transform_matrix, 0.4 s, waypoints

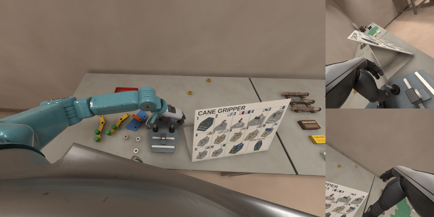R 426 -363 1298, 0 0 -100, 100 0 0, 96, tips 15 -12 123, 21 106 124, 4 106 125. L 372 37 892, 0 0 -100, -38 92 0, 44, tips 15 -18 124, 24 -77 125, 6 -77 125. Base. Head 15 57. Camera 111 18 1427, 52 14 -84, 26 -97 0
right matrix: -0.001 1.000 -0.002 0.426 1.000 0.001 0.000 -0.363 0.000 -0.002 -1.000 1.298; gripper: 0.096; thumb: 0.015 -0.012 0.123; index: 0.021 0.106 0.124; middle: 0.004 0.106 0.125
left matrix: -0.924 -0.382 0.001 0.372 -0.382 0.924 0.002 0.037 -0.001 0.001 -1.000 0.892; gripper: 0.044; thumb: 0.015 -0.018 0.124; index: 0.024 -0.077 0.125; middle: 0.006 -0.077 0.125
base: 0.000 0.000 0.000
head: 0.264 1.001

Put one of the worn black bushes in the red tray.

left matrix: -0.921 -0.389 0.000 0.371 -0.389 0.921 -0.007 0.037 0.002 -0.006 -1.000 0.814; thumb: 0.015 -0.017 0.124
head: 0.262 1.000
